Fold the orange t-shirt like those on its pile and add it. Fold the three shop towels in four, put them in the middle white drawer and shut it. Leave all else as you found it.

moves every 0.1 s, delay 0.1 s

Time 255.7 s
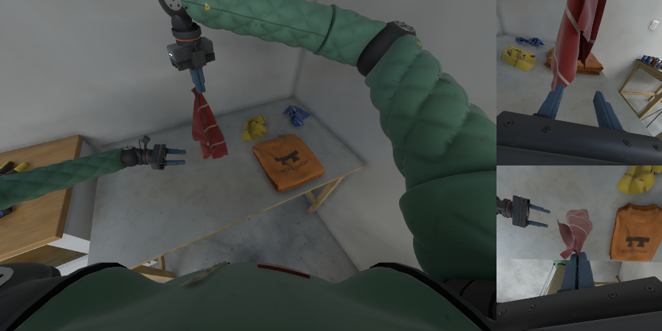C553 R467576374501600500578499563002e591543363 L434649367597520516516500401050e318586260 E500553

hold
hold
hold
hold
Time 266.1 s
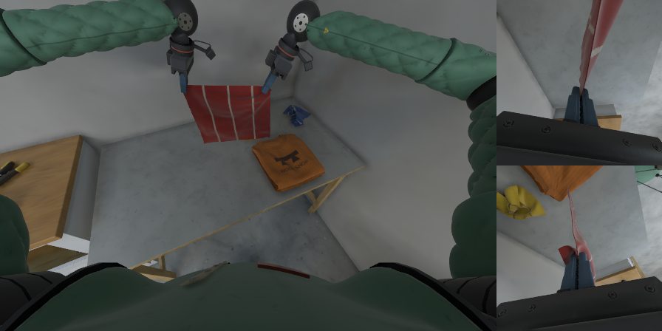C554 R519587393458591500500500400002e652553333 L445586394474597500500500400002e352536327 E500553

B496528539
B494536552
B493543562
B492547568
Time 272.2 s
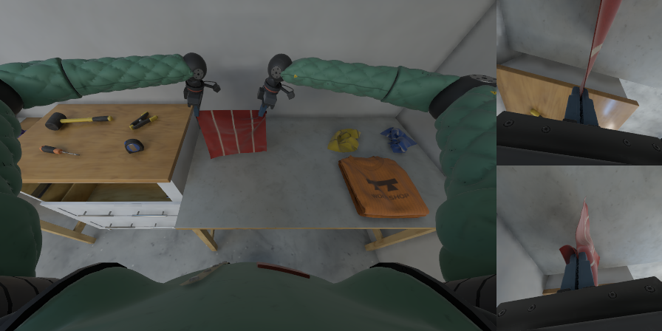C554 R519626408474596509500509400002e642563340 L445626408479597509500509400002e355553330 E500553

R501527473505500501500 L500526473505500500500
R500525472505499500500 L500525472505500500500
R500526470504499500500 L501525470504500500500
R500524471504500500500 L500524471504500500500e495513494
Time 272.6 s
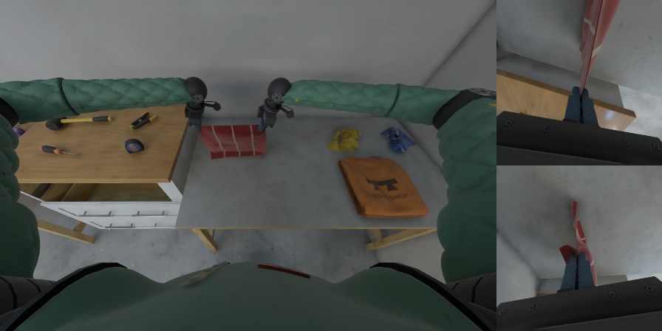C554 R519638397474595516501516401002e647569336 L445638397479596516500516401002e350559326 E500553

R501525470504500500500 L500525471505500500500e495511494
R501524471504500500500 L501525472504500500500e495515494
R501525471505500500500 L501525471504500500500e496517494
R501525472505500500500 L501524471505500500500e496515494
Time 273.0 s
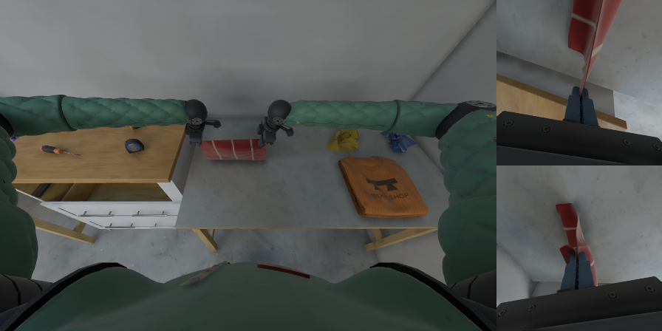C553 R519649385474594522500522403002e651576333 L445649385479595522500523403002e346564322 E500553

R500525471505500500500 L500524471505500500500
R500525471505500500500 L500525471505500500500
R501524471505500500500e502518493 L500524471505500500500
R501524470505500500500e502519492 L501524470505500500500
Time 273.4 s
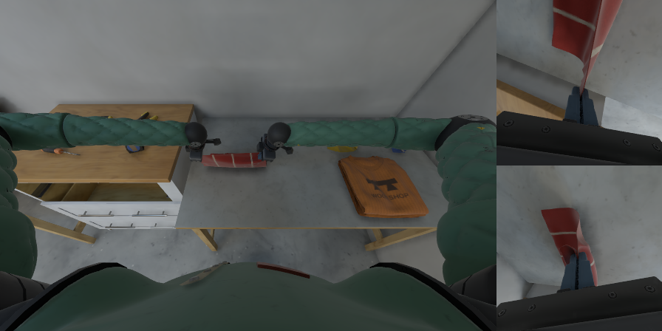C553 R519661373474592528500530404002e653583329 L445660373479593529500530405002e343571318 E500553

R501522470505500500500e501520492 L501522470505500500500
R500522468505500500500e501522491 L501522469505500500500
R500522468505500500500e501522491 L500522468504500500500
R500520468504500500500e501522490 L500519468504500500500
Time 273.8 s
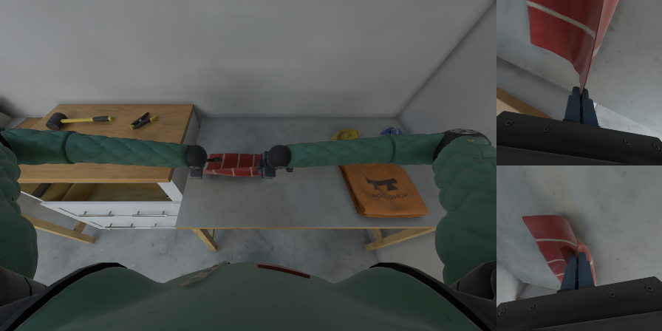C553 R519671360474590535500536407002e654592325 L445671360479591536500537407002e341578314 E500553

R501518467504500500500e501520490 L500518467504500500500
R501515465504500500500e501519490 L500515465504500500500
R500512467503500500500e500517491 L501511467503500500500
R501506479 L501506479
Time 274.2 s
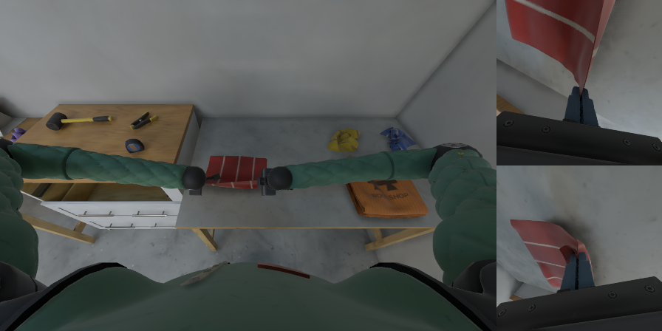C553 R519679346474588540500542409002e655601320 L445679346479589541500542409002e340585310 E500553

R501501492 L500501493
hold
hold
L501499499
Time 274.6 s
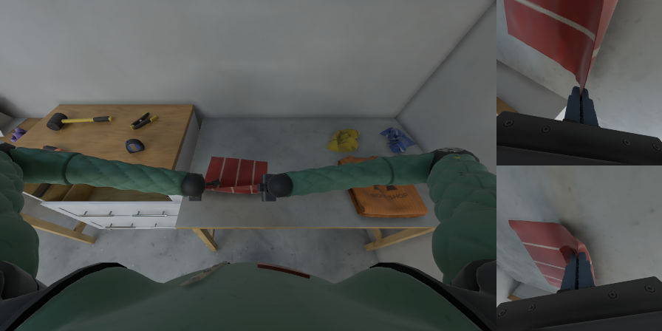C553 R519680343474588541500542409002e655604319 L445680343479589541500542409002e339587309 E500553

hold
L501498498
R501498499 L502498498
hold
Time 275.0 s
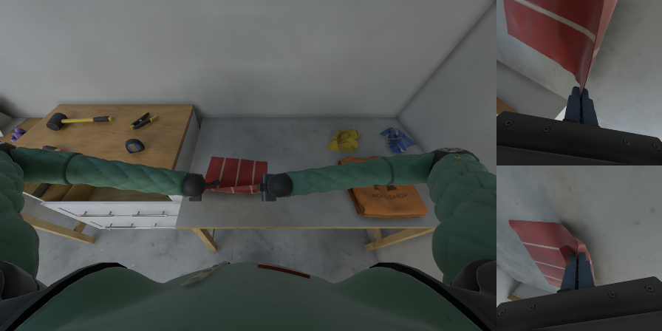C553 R519680343474588541500542409002e655604319 L445680343479589541500542409002e339587309 E500553

hold
hold
R501492503496504499500 L501489506495500500500
R502486507492508499500 L502479513489501501500
R502484510490510498500 L503476518486502501500
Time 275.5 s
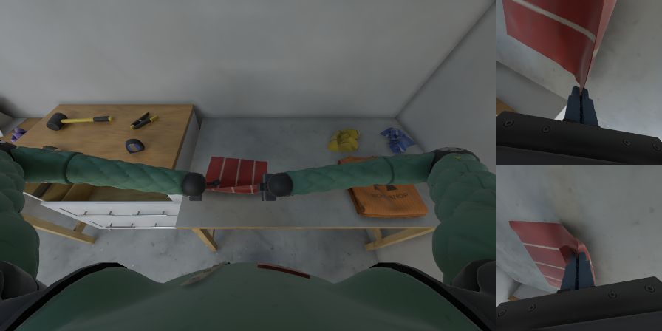C553 R519679343475589539498540408002e655603319 L445679344479590539500540408002e340586310 E500553

R502488510490510498500 L504479518486501501500
R502489512490510499500 L504483519486501502500
R502490513490511499500 L504486520486502502500e514486520
R503492515491511499500 L504488522485502501500e515487520
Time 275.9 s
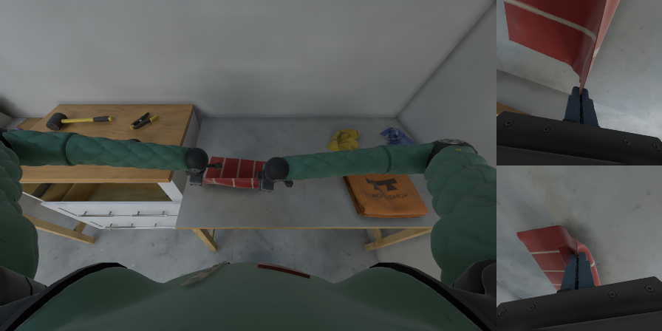C553 R520674348482594528485526405002e653599323 L447670352478596519497519402002e342578316 E500553

R503492516492512499500 L504489524484501501500
R502493517492512499500 L504491525484501502500
R502494518493511499500e491495510 L505493525484501502500
R503497518493511499500e492496509 L504495525484501502500
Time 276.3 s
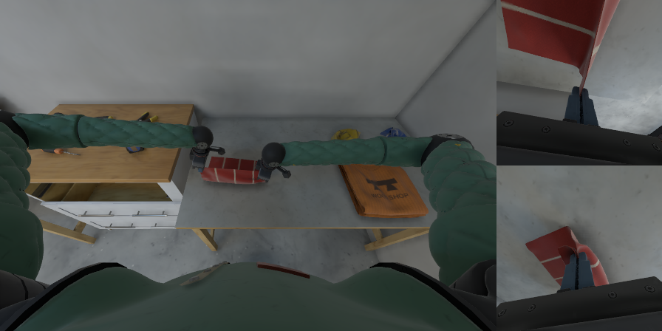C553 R520671356488598518468514406002e650597327 L448666362476597497495496400002e348573323 E500553

R502498518493511500500e492499507 L504497525485502502500
R502500519495511499500 L504501525485502502500
R502503518496511499500 L504505524486502502500
R502506518496510499500 L504509523486502502500
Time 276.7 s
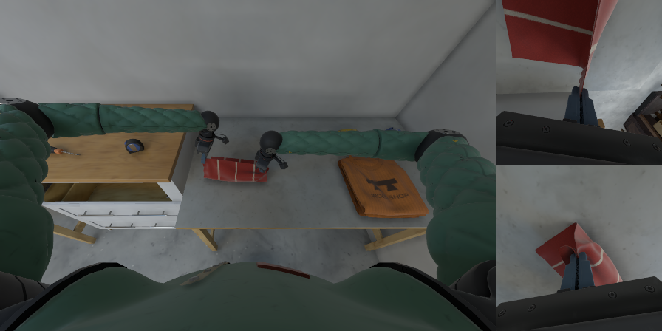C553 R521670364491599510453505412002e647596329 L450666373473593475493472404002e358573332 E500553

R502507518496510499500 L504511523486501502500
R502508517496511498500 L503512521487501502500
R502509516497511498500 L503513520487502502500e537514521
R502510514498510498500 L503514518488502502500e538514520
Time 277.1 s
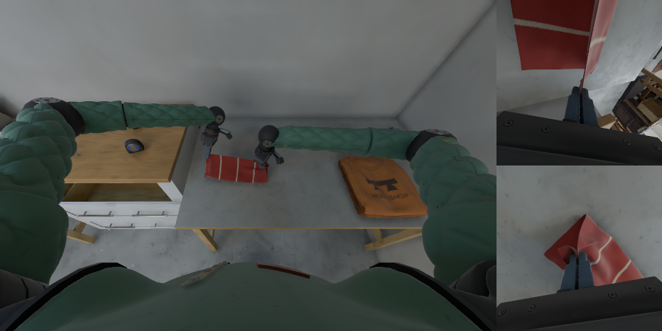C554 R522674372495600505440501420002e643598331 L451671384470585456492452413002e370578340 E500553

R502511513498509499500 L503515517490501502500
R501513512498509499500 L503518515492501501500
R501515512499509498500 L503520515492501501500e537518514
R501516511499509498500 L502522513491501501500e543512517
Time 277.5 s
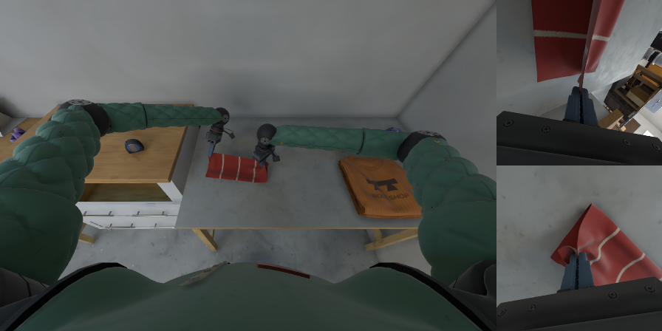C554 R523680378497600501429499430002e640601332 L452678392467576443492438422002e383584346 E500553

R502516509499509499500 L502521512492501501500e543510516
R501510505 L502512507
R500503501500502500500
L499498498500500500500
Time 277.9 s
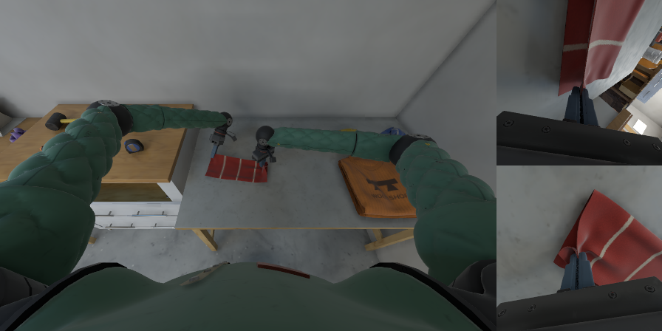C554 R523686382499600500422499438002e637604332 L453687396466568435492429430002e395587351 E500553

hold
hold
hold
hold
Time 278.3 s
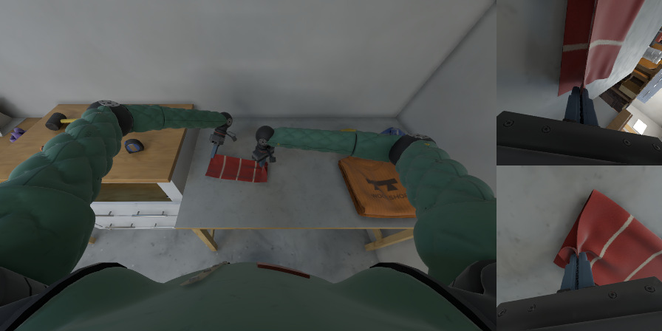C554 R523686382499600500421500438002e637604333 L453687397466568435492429430002e395587351 E500553

L499498500
R499499499 L498498500
hold
R499498499
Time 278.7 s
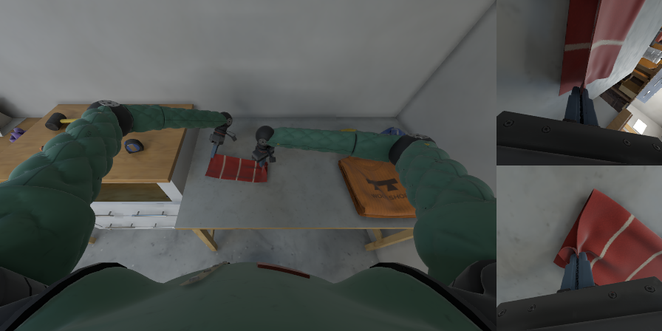C554 R523686382499600500421499438002e636604333 L453687397466568435492429430002e395587351 E500553

hold
hold
hold
R500504500 L500502499
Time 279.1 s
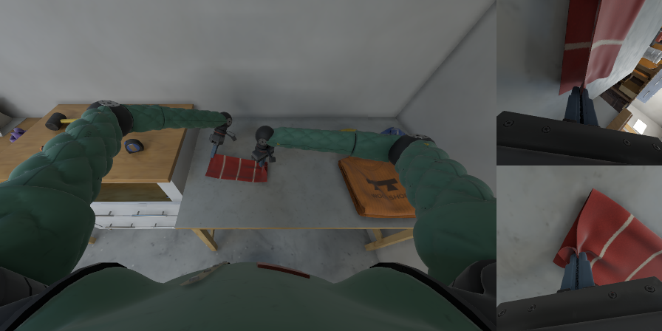C554 R523686382499600500421500438002e636604333 L453687397466568435492429430002e395587351 E500553

R500508501 L500504498
R501508502 L500504498
R502505503500500500514 L499502499500500500514
R502503502500500500506 L500501499500500500505
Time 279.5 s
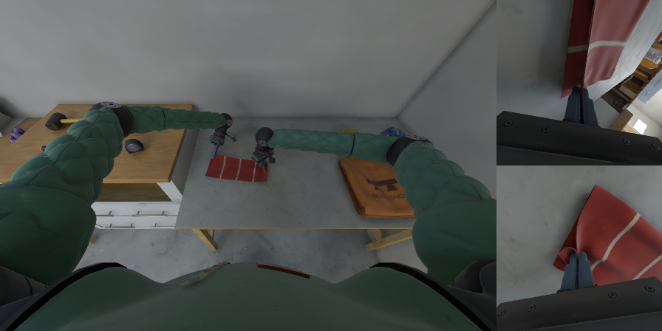C554 R523690383499600500421499438002e636605333 L453689397466568435492429430002e396588351 E500553

R502501501500500500505 L500500499500500500508
R502500501 L500499500
R503499502500500500513 L499498502500500500509
R504499504 L500496507
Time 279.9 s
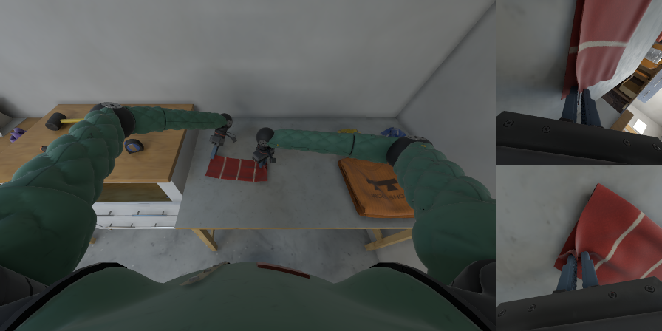C554 R524691385499600500421499438019e636606333 L453689397466568435492429430012e396588351 E500553

R505499505500500500508 L501496511500500500503
R506498505 L503491516
R505497505 L503487518501500500505
R504492502501503499500 L501481516506499498500e508490505
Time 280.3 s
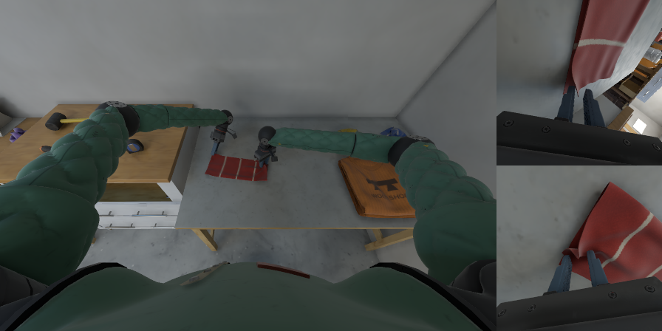C554 R527691387499600499421499438027e637605332 L454686403466568435492429430021e399588352 E500553

R504486499501505499500 L499477511512499496505
R503478498500506500500 L499470509515498495500
R502474497500506500503e502491503 L499467507516498494504
R501475497500507500500e501491504 L499468506516498494500
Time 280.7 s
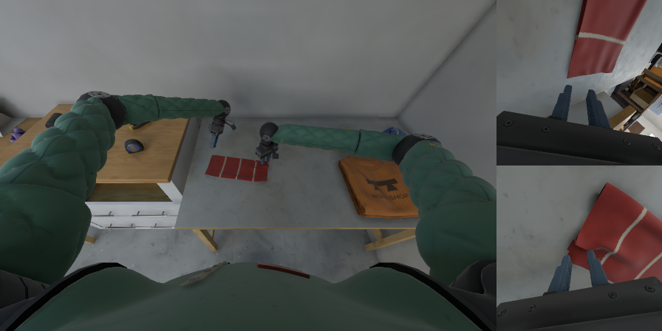C554 R528684387500600500417500444027e639603331 L454676408472580448490443418030e393580351 E500553

R501480497500508500500 L499472504515497495500
R500485497500511500500 L499476501513496495500e479487491
R500489496500514500500 L498478499511496495504e481489491
R500492494500516500500 L498481496511496495500e481492490
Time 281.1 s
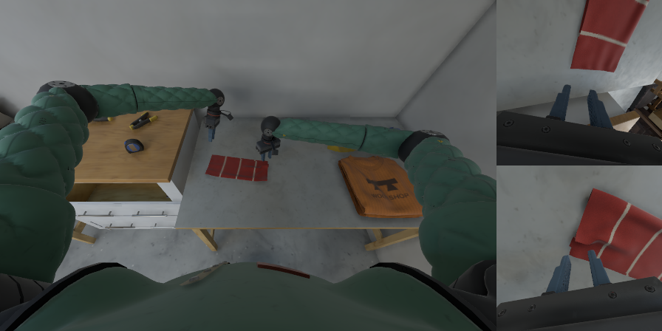C554 R529676386499600500410500457030e641599332 L453665410480592465490463408034e380570347 E500553

R500493492500517500500 L497482494511496494500e479494488
R500493491500517500500 L496482492511496494500
R500494490500517500505 L495484490511496495504
R500495488499517500500 L495485488511496495500
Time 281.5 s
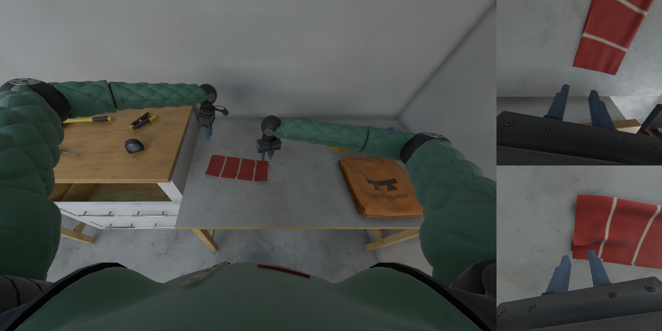C554 R529674383499600501402500482030e642601330 L452657408490598481493480402038e368565340 E500553

R501496487499516500500 L494488487510496495500
R501497487500516500497 L494490485510496495500
R500498487500516500500 L494492483510496495500
R500498491500510500500 L496495488507497497500
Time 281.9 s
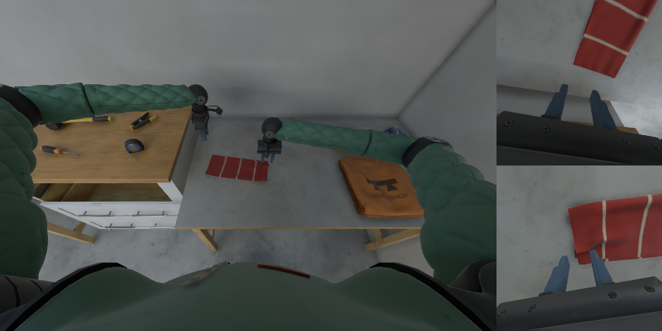C554 R529672378499600500400499506032e644603328 L449653403497600496498496400038e355563331 E500553

L499497495502499499505
hold
L501499500500500500500
L501499499
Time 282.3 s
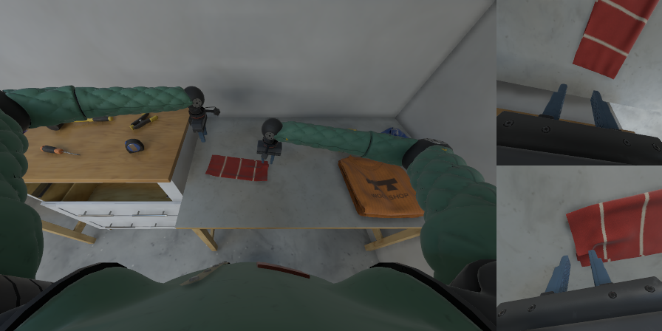C553 R529672377499600500401499512032e645604328 L449652401499600500500500400043e351563327 E500553

L501498498500500500497
hold
hold
hold
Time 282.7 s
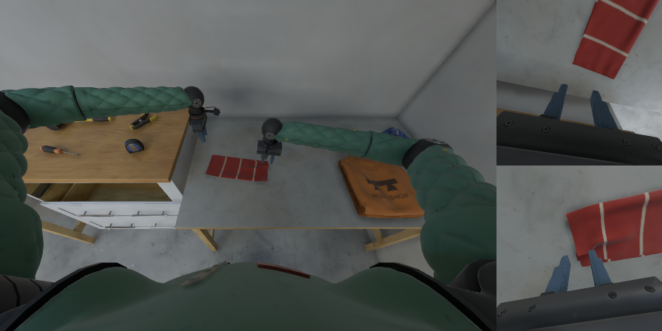C553 R529672377499600500401500512032e645604327 L449652401500600500500500400040e351563327 E500553

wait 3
L501498499
R501499498
hold
hold
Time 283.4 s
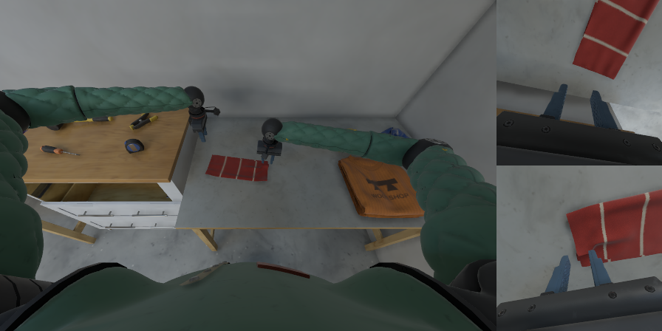C553 R529673377500600500401500512032e645604327 L449652401500600500500500400040e351563327 E500553

hold
R518490503500493500500 L502507493500502497503
R535481507500486500500 L503516488500503495497e498511497
R542478507500484500500 L503519486500504494500e498514496
R543479507500483500500 L503519487499504494493e498515496
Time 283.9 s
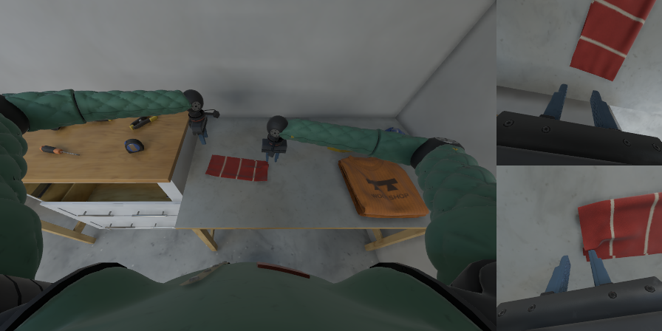C554 R536669378500600500400500502032e650600325 L450656398503600500498500400043e350565325 E500553

R542481507500483500500 L503519488499504493500e498515496
R542481508500483500500 L503520489500504493500
R540481508500483500500 L502519491500504494500
R541481507500483500500 L502519492499504494496
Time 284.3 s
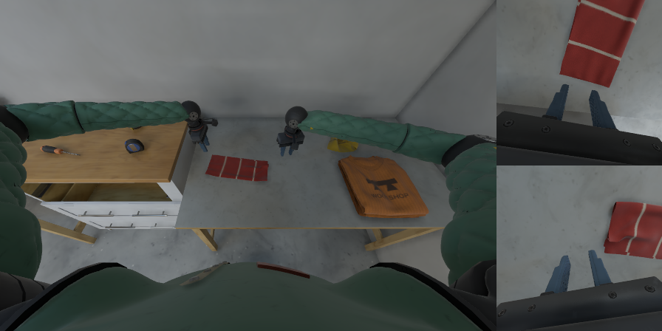C553 R554661382500600500403500476032e662591317 L450665394513599498491500400036e347571322 E500553

R540482506500484500500e517482486 L502518493500504493500
R541482507500484500500 L502518494500504493500
R540484506500484500500 L502517495500502495500
R541484506500483500500 L502519495500501497500
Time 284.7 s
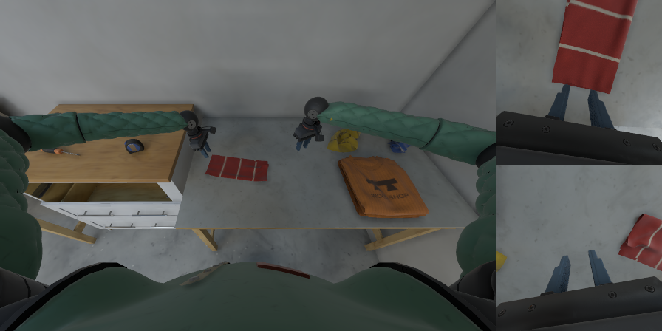C553 R572653386499600500412499453032e672582309 L451674391523597497485500401032e345576319 E500553

R542484506500483499500 L502520496500500497500
R542484506500483499500 L502520497499500497500e507512504
R540485506500484500500 L501517498500500497500
R540486506500484500500 L501516497500500497500
